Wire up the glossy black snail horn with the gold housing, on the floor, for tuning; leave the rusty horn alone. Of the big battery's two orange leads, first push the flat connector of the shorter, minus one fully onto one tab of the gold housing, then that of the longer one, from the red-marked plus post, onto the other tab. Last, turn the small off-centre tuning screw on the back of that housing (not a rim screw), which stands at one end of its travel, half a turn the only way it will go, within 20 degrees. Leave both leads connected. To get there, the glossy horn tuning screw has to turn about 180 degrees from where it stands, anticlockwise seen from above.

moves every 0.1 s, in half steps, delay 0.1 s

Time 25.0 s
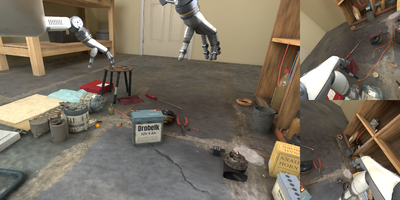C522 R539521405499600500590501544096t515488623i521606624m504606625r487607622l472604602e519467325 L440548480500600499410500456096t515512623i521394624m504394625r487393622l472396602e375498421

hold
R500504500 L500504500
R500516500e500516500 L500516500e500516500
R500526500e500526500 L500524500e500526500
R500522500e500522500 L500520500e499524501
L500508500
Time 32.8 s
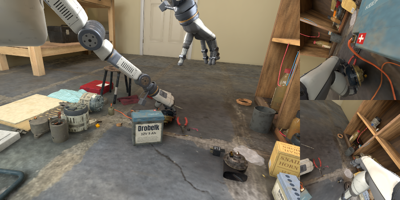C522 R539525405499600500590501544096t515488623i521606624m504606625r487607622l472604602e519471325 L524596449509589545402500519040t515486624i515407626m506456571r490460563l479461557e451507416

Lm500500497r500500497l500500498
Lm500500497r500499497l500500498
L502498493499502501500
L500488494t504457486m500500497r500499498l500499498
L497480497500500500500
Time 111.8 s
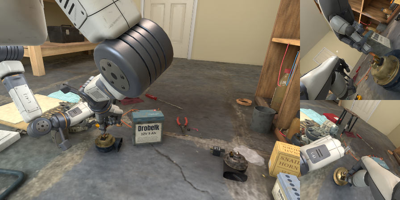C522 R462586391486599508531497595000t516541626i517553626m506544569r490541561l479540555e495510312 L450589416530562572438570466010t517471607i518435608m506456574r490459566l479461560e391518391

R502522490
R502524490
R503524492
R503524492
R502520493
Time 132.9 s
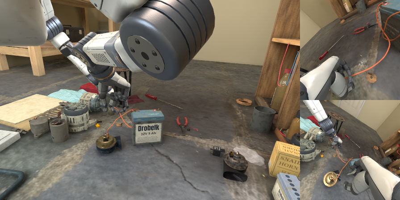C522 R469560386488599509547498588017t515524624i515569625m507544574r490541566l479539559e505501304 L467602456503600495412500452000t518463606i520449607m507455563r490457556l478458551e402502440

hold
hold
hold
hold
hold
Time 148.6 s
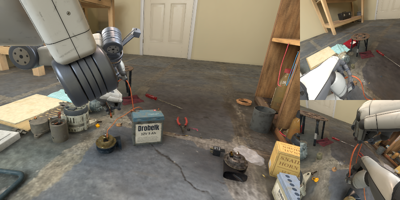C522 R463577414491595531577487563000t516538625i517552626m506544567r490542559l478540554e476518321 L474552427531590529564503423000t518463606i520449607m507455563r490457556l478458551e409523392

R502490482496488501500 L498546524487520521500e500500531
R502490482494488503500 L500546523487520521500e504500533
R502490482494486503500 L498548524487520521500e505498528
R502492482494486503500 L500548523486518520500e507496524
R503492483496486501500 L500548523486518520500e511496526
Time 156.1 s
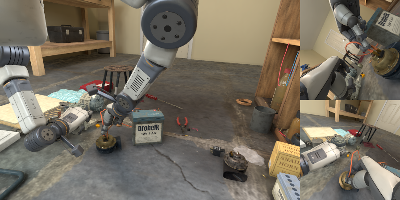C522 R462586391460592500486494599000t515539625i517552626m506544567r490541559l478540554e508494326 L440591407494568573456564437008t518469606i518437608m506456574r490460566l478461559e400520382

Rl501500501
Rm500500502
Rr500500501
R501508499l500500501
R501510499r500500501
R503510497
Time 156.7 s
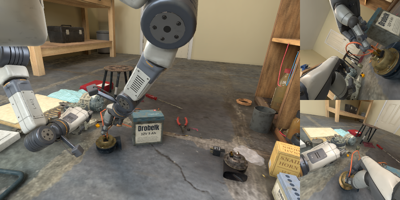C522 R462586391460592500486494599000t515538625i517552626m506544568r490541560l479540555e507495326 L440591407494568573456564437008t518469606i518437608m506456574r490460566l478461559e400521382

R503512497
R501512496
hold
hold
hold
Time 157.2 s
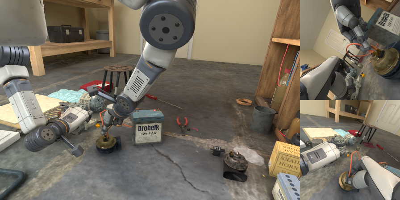C522 R462586391460592501486493599000t515539625i517552626m506544569r490541561l479540555e507495327 L440591407494568573456564437008t518469606i518437608m506456574r490460566l478461559e400520382

R504514493m500500501
Rr500499501
R506516492
R506518492l500500501
Rt500510497
R503516492
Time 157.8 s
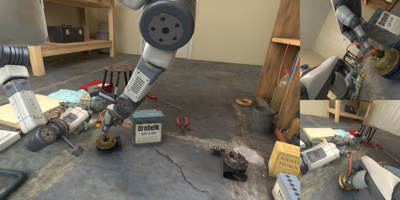C522 R462586391460591501486493599000t516539625i517554626m506544569r490541562l478540556e507495327 L440591407494568573456564437008t518469606i518437608m506456574r490460566l478461559e400520382

Rt500512497i501487496
Rt501513496i502486495r500501499l501500499
Rt501514495i502484494m500500499
Rt501512496i502487496
Rt500510497i501490497
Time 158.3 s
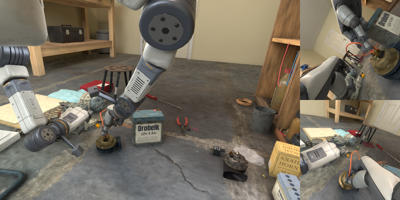C522 R462586391460591501486493599000t516539625i517553626m506544569r490541561l479540556e507495327 L440591407494568573456564437008t518469606i518437608m506456574r490460566l478461559e400521382

hold
hold
Rm500500501r499500501l500500501
hold
hold
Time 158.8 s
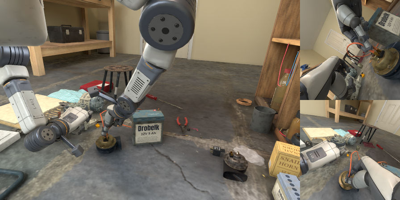C522 R462587391460591501486493599000t516538625i517553626m506544569r490541561l479540556e507495327 L440591407494568573456564437008t518469606i518437608m506456574r490460566l478461559e400521382

R503516492
R503518492
R503520492
R503522492t500512496i501488496
Rt500514495i501487495r500500499l500500499
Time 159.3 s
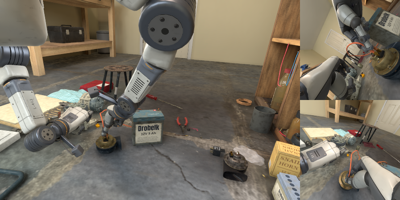C522 R462587391460591501486493599000t516538625i517553626m506544569r490541562l479540556e507495326 L440591407494568573456564437008t518469606i518437608m506456574r490460566l478461559e400520382

R500512494t500515495i502486495m500500499
Rt501516494i503485494
Rt501517494i503483493r500500499
hold
Rt501519493i503481492m500500499r500500499l501500499
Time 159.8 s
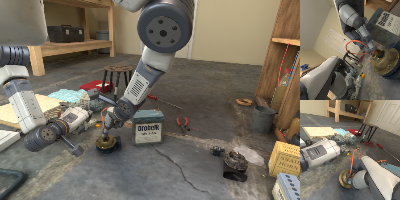C522 R462588390460592501486493599000t515538625i517554626m506544569r490541561l478540556e506496326 L440591407494568573456564437008t518469606i518437608m506456574r490460566l478461559e400521382

Rt502520493i504480492m500500498r500501498
Rt502521492i504479491m500500499r500501499
Rt502522492i504477491
Rt502523491i504476490
Rt502524490i504475489
Rt502526489i504475488
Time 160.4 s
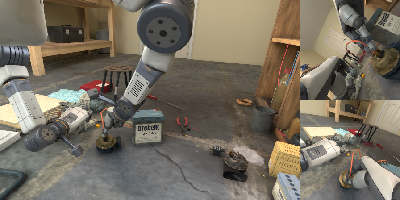C522 R462588390460592501486493599000t515538625i517553626m506544567r490542560l479540555e506496326 L440591407494568573456564437008t518469606i518437608m506456574r490460566l478461559e400521382

Rt503527489i504474488
Rt503528488i504473487
R501512496t503529487i505472486
Rt504530487i506471486
R500514494t504531486i506470485l500500499
R500518494t504532485i506469484m500500499
R500518494t504533484i506469483r500500499
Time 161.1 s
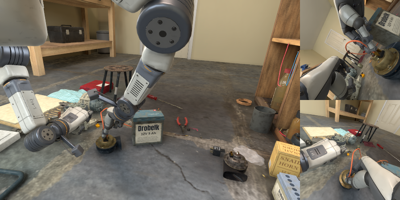C522 R462588390460592501486493599000t515538625i516552626m506544567r490542560l479540554e506496326 L440591407494568573456564437008t518469606i518437608m506456574r490460566l478461559e400520382

Rt504534483i506468482
Rt504535483i506467482
Rt505536482i507466481
Rt505537481i507465480m500500499
Rt505538480i507464478r500500499l500501499
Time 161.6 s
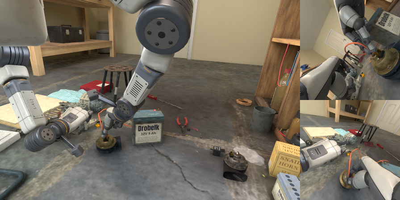C522 R462589390460591501486493599000t515538625i517552626m506544566r490542559l478540554e506497326 L440591407494568573456564437008t518469606i518437608m506456574r490460566l478461559e400521382

R503520494
R504522493t505540479i508462477
R503522492t505541478i508462476r500501499
R504524490t505542477i508461475m500501499 L500502500
Rt506543476i509460474
hold
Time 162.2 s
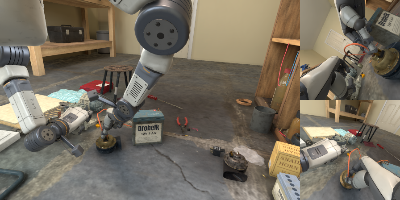C522 R462589390459591501486492599000t515538625i517552626m506544565r490542558l478541553e505497326 L440591407494568574456564437008t518469606i518437608m506456574r490460566l478461559e400521382

Rt506544474i509459472l500500499
Rt506545473i509458471m500500499r500500499
Rt507546472i510457470
R507522493
Rt507547471i510456468
R509524494t507548470i510455467m500500499
Rt507548469i510454466r500501499
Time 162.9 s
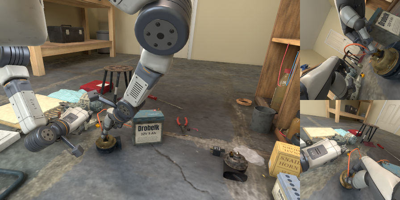C522 R462589390459591501486492599000t515538625i517552626m506545564r490542557l478541552e505497327 L440591407494568574456564437008t518469606i518437608m506456574r490460566l478461559e400521382

Rt507549468i511454465
hold
hold
hold
hold
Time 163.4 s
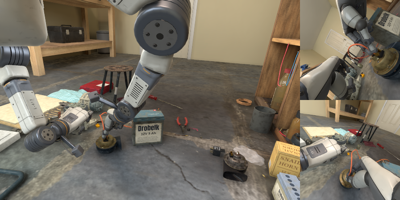C522 R462590390459591501486493599000t515542624i516556627m506545563r490543556l478541552e505497327 L440591407494568573456564437008t518469606i518437608m506456574r490460566l478461559e400521382

hold
hold
R506520494
hold
R504522493
hold
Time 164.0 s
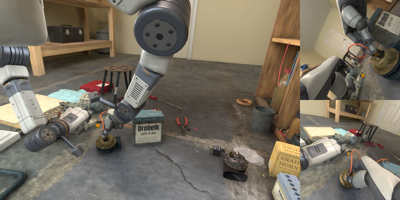C522 R462590390459591501486493599000t515543624i516556627m506545563r490543556l478541552e505497327 L440591407494568574456564437008t518469606i518437608m506456574r490460566l478461559e400521382

R506520494
Rt507543471i512448464l500501499
R504518496t506540474i511450467
R503514497t505534480i509455474m500500499
R503510497t504529485i508459479
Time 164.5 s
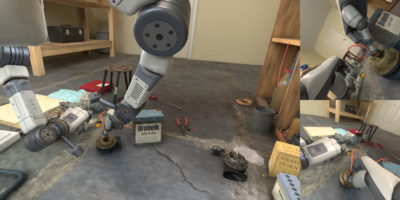C522 R462590390459591501486493599000t516545623i516558627m506545563r490543556l478542551e505498326 L440591407494568574456564437008t518469606i518437608m506456574r490460566l478461559e400521382

R501504499t503525487i507462481
R500502500t502523489i506464484
R500502497t502523489i506467485
Rt502522490i505469486
R501504499t502523490i505471487
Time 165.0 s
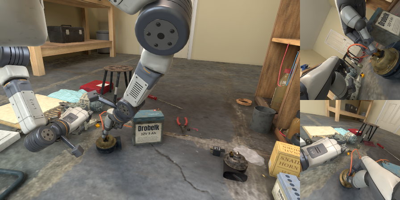C522 R462590390460592500486494599000t515542624i516556627m507545562r490543556l478542551e506497326 L440591407494568573456564437008t518469606i518437608m506456574r490460566l478461559e400521382

Rt503522491i505472488 L500500500
hold
hold
Ri505473488
R501502499
R500498497
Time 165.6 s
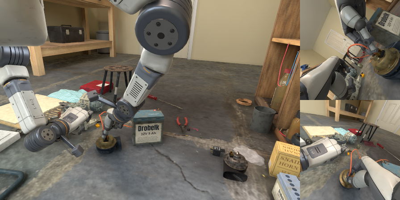C522 R462590390460592500486494599000t515541625i516555627m507545562r490543556l478542551e506497326 L440591407494568573456564437008t518469606i518437608m506456574r490460566l478461559e400521382

R500494497t502522491i504474489
R500492500t502516494i503480492
R500492503t502514495i503482494
R501494501t502516494i502480492
Rt502518493i499479491
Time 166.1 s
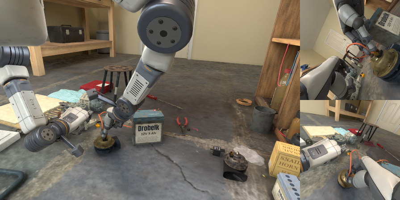C522 R462588389461592500486494599000t515541625i521555627m507545562r490543556l478542551e506496326 L440591407494568573456564437008t518469606i518437608m506456574r490460566l478461559e400521382

Rt502520492i501476490
Rt504522491i505475489
hold
Ri504475489
hold
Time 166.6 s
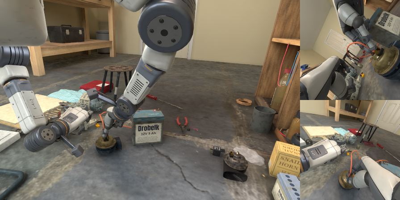C522 R462588389461592500486494599000t513540625i516555626m507545562r490543556l478542551e507496326 L440591407494568573456564437008t518469606i518437608m506456574r490460566l478461559e400521382

hold
R499504501
R497508503
R497506500t504519493i504478491
Rt503513496i503484495
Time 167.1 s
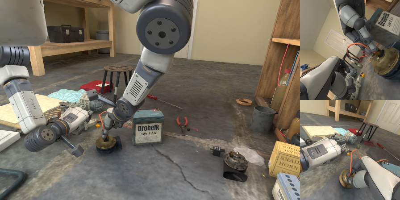C522 R462589390460592500486494599000t513540625i516555626m507545562r490543556l478542551e506497326 L440591407494568573456564437008t518469606i518437608m506456574r490460566l478461559e400521382

R500500500t503511496i503486495
Ri502486495
hold
Rt502508497i500490496m500500502r500499501l501499501
Rt501499499i499500499m500498507r500498503l501499503
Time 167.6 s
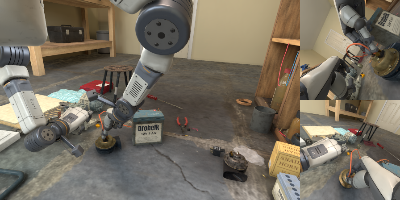C522 R462589390460592500486494599000t514539625i517555626m507545562r490543556l478542551e506497326 L440591407494568573456564437008t518469606i518437608m506456574r490460566l478461559e400521382

Rt501492500i499508499m500500508r500496507l501497506
Rt501491500i499510499m500499508r500498508l500498505
Rt501491500i499510499l500499503
Rt500496500i499505500m500499504r500501503l500500502
Rr500500502
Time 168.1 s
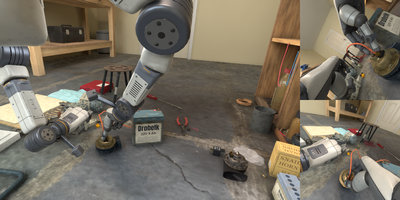C522 R462589390460592500486494599010t515529624i515564625m507543572r490540565l478539557e506497326 L440591407494568573456564437008t518469606i518437608m506456574r490460566l478461559e400521382

Ri500499500m499500503l500500502
Ri500499500
hold
Rm500501501l501500501
hold
R500500500m500501500
R501486501
R503468506
R504454507
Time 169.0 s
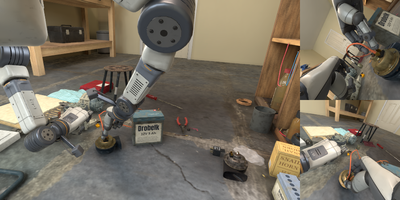C522 R462587390461592500486494599010t515529625i515564625m506544575r490540566l479539559e507496326 L440591407494568573456564437008t518469606i518437608m506456574r490460566l478461559e400521382

R506450503m500500499
R514456489496506499500
R524468473487512496500
R532478464482518495500
R536488460477522494500
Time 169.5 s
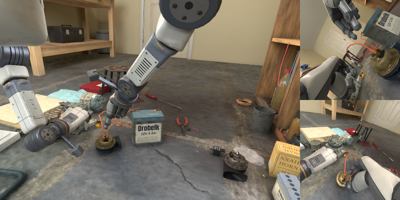C522 R466576387463593497492500600010t515529625i515564625m506544574r490540566l479539559e513487323 L440591407494568573456564437008t518469606i518437608m506456574r490460566l478461559e400521382

R533504465477522494500
R524520476477522494500
R517530483476524493500
R514534489476524493500
R513536490478522491500e486524508
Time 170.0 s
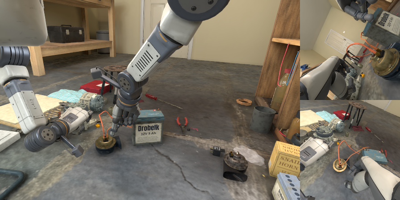C522 R474580379466593484515522596010t515529625i515564625m506544574r490540566l479539559e515484319 L440591407494568573456564437008t518469606i518437608m506456574r490460566l478461559e400521382

R514536489478522491500e483530503
R511540489477522494500e479534504
R509544492479520493500e476534512
R507550493480520491500e470540512
R507554496482518493500e462550506
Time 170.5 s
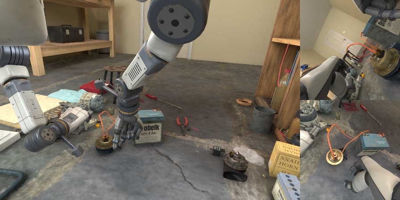C522 R477591376468590471536539584010t515529625i515564625m506544574r490540566l479539559e510492322 L440591407494568573456564437008t518469606i518437608m506456574r490460566l478461559e400520382

R506556497483518494500e453554504
R504556496483516494500e450550506
R503538494490510496500e465532507
R500514497497504497500e487512501
hold
